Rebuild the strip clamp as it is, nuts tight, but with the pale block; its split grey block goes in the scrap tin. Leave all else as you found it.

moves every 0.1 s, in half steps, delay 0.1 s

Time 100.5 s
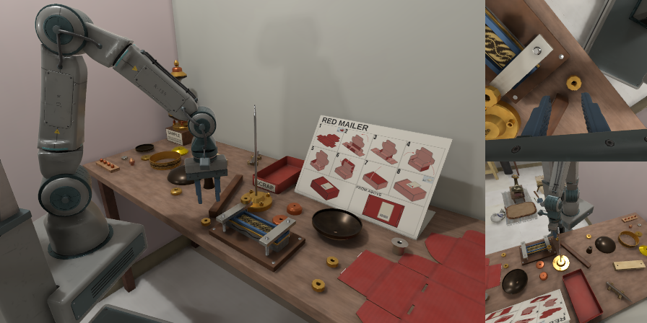C524 R476611439501600500402501479039e406499430

R614488509499500502503
R600514508
R577532505e575532515
R541538503
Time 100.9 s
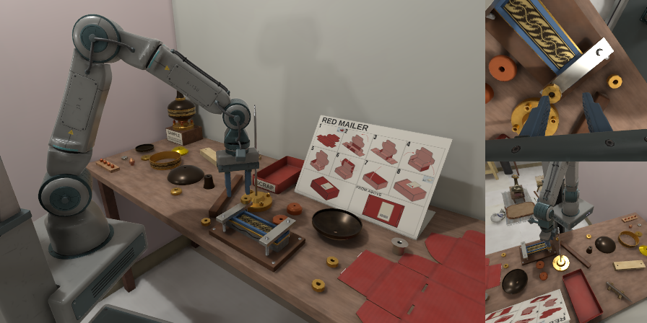C524 R497610441499600500402499479042e420504435

R516534501
R500522500
hold
hold
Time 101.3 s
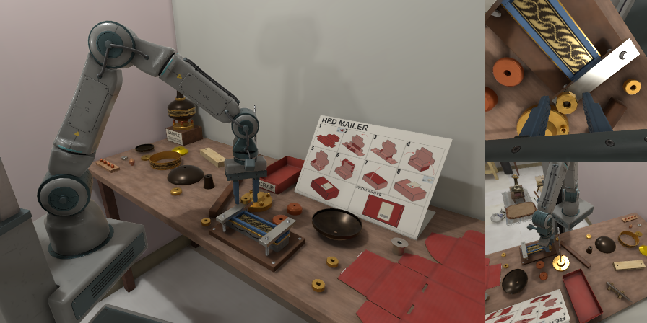C524 R500616441500600500402500479042e428508437

hold
R500500500500500500460
R500500500500500500460
R500500500500500500460
hold
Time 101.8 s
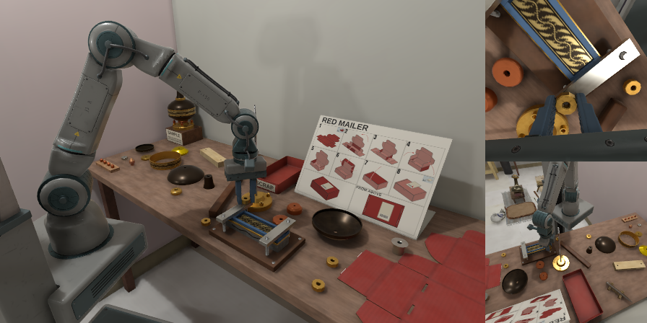C524 R500616441500600500402500479027e428508437

R500500500500492500500
R500500500500456500500
R500498500500414500500
R500498500502388501500
